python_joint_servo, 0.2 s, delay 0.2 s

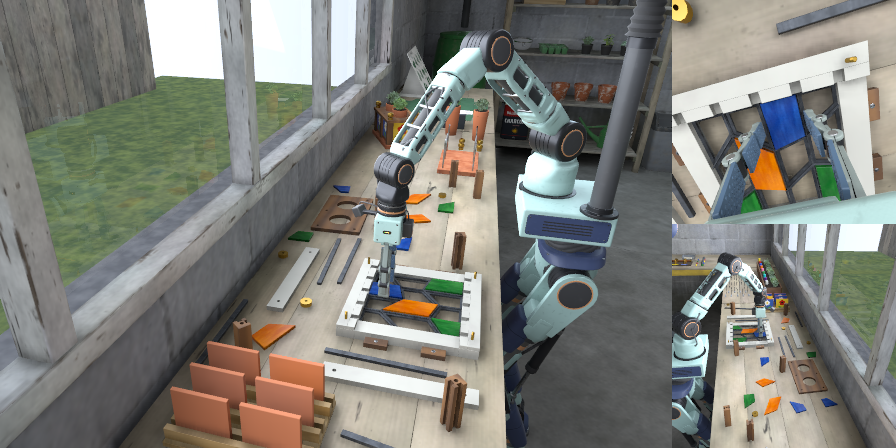R joints -39 45 11 92 -11 44 54, 406 393 46, 0 0 -100, 0 -100 0, 61. Torso joints 385. Base. Camera 257 1455 708, 23 -87 -43, -97 -26 1
arm.servo_j([-0.674, 0.778, 0.189, 1.607, -0.193, 0.770, 0.943])
arm.gripper.move(0.061)
torso.move(0.385)
base.move(0.000, 0.000, 0.000)

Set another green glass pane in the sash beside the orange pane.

arm.servo_j([-0.602, 0.678, 0.206, 1.577, -0.166, 0.899, 0.862])
